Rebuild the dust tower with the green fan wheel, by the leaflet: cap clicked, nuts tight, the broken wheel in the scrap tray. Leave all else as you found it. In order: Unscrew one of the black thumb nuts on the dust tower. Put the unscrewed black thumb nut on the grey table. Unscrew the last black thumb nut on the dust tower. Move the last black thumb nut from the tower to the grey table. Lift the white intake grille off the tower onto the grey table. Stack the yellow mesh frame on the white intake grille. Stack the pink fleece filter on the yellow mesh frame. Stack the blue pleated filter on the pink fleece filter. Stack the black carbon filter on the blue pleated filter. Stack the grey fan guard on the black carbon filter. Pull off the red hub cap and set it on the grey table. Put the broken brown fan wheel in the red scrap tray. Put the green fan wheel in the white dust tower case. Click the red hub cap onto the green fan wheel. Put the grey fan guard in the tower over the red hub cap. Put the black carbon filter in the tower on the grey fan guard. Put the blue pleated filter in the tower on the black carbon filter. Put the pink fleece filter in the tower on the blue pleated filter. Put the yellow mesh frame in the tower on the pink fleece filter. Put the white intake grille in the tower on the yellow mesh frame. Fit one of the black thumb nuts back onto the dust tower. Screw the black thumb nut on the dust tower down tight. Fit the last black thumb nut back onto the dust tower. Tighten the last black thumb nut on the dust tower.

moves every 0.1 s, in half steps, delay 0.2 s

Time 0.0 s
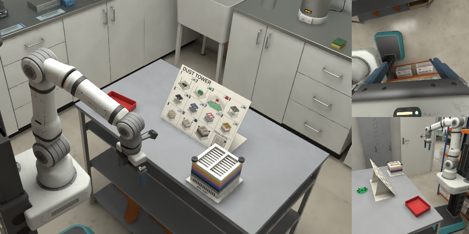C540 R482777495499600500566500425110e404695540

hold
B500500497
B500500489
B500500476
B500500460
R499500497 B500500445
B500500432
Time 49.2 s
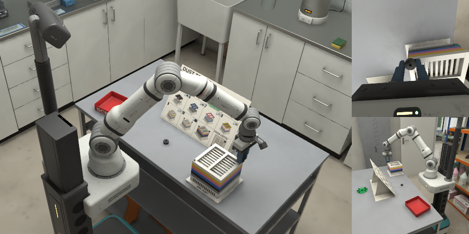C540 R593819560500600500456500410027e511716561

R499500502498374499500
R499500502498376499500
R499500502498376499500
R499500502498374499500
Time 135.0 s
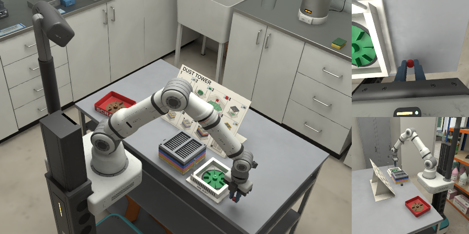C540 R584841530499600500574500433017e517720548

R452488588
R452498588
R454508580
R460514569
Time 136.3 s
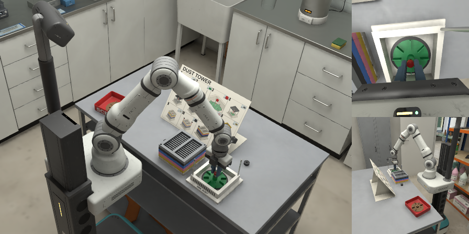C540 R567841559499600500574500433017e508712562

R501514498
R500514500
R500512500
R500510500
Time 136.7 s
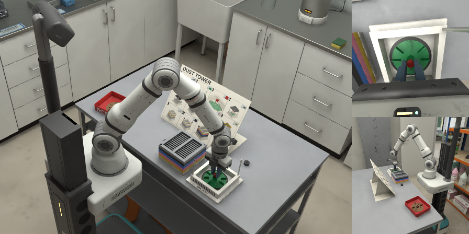C540 R568844559499600500574500433017e510713562

R500512500
R500516500
R500520500
R500524500
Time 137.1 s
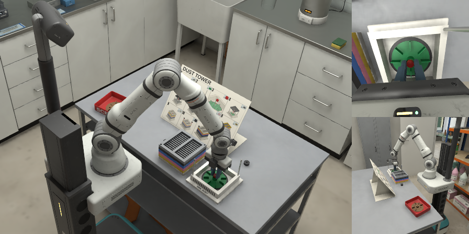C540 R568845559499600500574500433017e510713562

R500526500
hold
R500524500
R500516500
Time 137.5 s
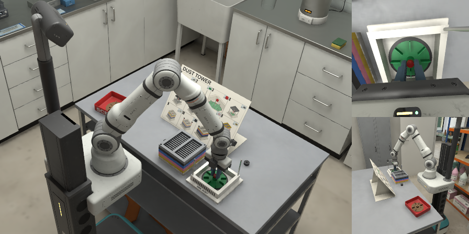C540 R568845559500600500574500433018e511714561

R500508500
R500500500
R500494500
R500492500
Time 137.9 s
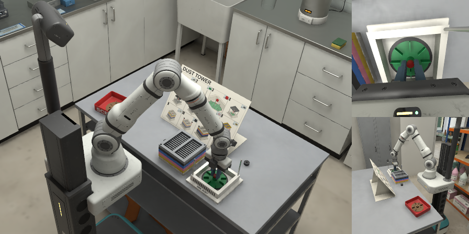C540 R568846559499600500574500433017e510714561

hold
hold
R498498499
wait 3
R500500500
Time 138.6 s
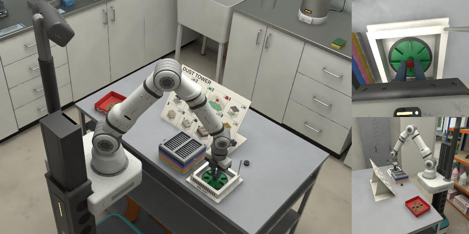C540 R568846559499600500574500433017e510713561

hold
hold
hold
R500500500500500500513
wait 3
R500496500
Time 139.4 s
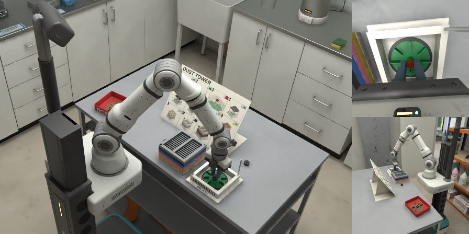C540 R568846559499600500574500433030e510714561

R500482500
R496464502500500500496
R482446515
R466438531
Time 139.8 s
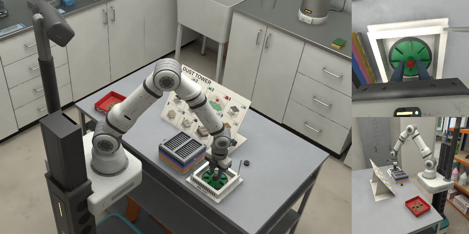C540 R567842559499600500574500433030e508712562

R446442550
R433452563
R425464570
R424470572
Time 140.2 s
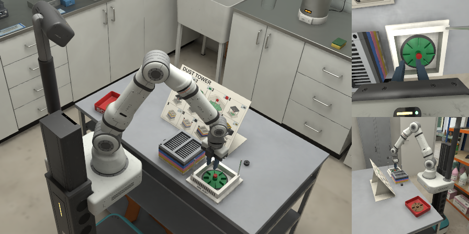C540 R557830568499600499574500433026e493704566

R421476572
R422482571
R426490568502502501500
R437498561
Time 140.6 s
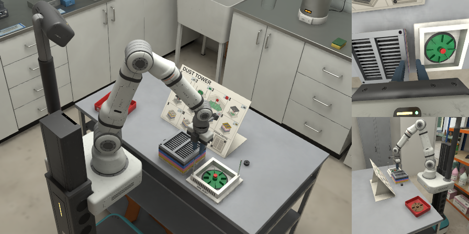C540 R543825582500600499574500433026e478698570

R457510542
R476516521
R491512508
hold
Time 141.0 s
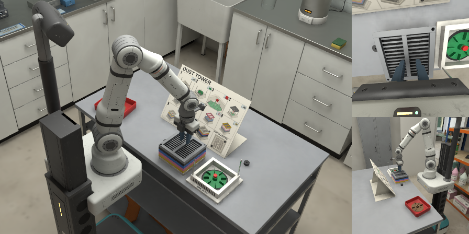C540 R531826592500600499574500433026e473697572

hold
hold
R503514499
R503528499
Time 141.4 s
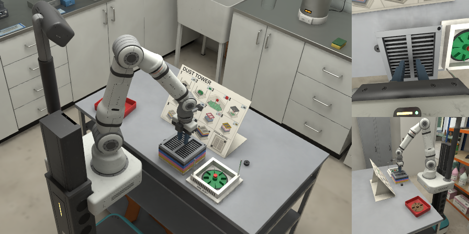C540 R531826593499600500574500433026e474697572

R503536499500498500500
R500532500
R498518499
R500506500
